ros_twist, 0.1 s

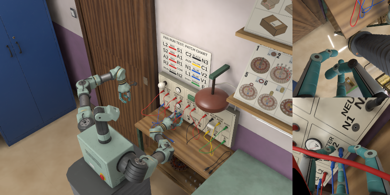R 705 109 89, 100 -2 0, 0 0 -100, 40, tips 0 -28 147, 25 14 147, -24 14 147. L 501 434 180, 0 -26 -97, -1 -97 26, 29, tips 0 -29 103, 16 -9 146, -17 -10 146. Base. Camera -453 -952 1551, 49 60 -63, 74 -67 -7

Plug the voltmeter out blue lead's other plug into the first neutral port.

right_twist: {linear: {x: -0.068, y: 0.001, z: 0.009}, angular: {x: 0.00, y: 0.00, z: 0.00}}
right_gripper: {position: 0.040}
right_thumb: {thumb_x: 0.000, thumb_y: 0.000, thumb_z: 0.000}
right_index: {index_x: 0.000, index_y: 0.000, index_z: 0.000}
right_middle: {middle_x: 0.000, middle_y: 0.000, middle_z: 0.000}
left_twist: {linear: {x: 0.013, y: -0.123, z: -0.019}, angular: {x: -0.18, y: 0.07, z: 0.00}}
left_gripper: {position: 0.029}
left_thumb: {thumb_x: 0.000, thumb_y: 0.000, thumb_z: 0.000}
left_index: {index_x: 0.000, index_y: 0.000, index_z: 0.000}
left_middle: {middle_x: 0.000, middle_y: 0.000, middle_z: 0.000}
cmd_vel: {linear: {x: 0.000, y: 0.000}, angular: {z: 0.00}}
